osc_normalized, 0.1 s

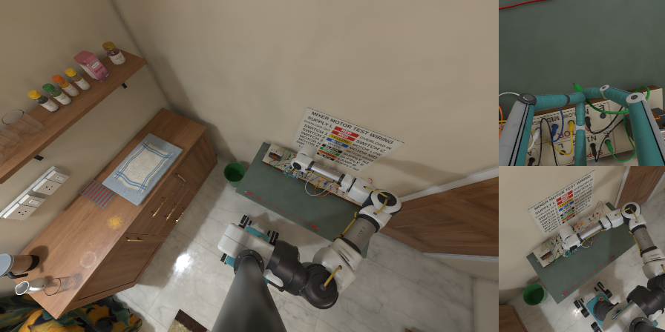R 523 -17 921, -6 10 -99, 66 75 4, 0, tips 0 0 196, 8 3 198, -9 2 198. Base. Camera 34 23 1958, 37 20 -91, 46 -89 0

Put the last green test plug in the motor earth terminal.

[0.115, 0.040, 0.029, 0.128, -0.136, 0.017, 0.75, 0.000, 0.000, 0.000, 0.000, 0.000, 0.000, 0.000, 0.000, 0.000, 0.000, 0.000, 0.000]
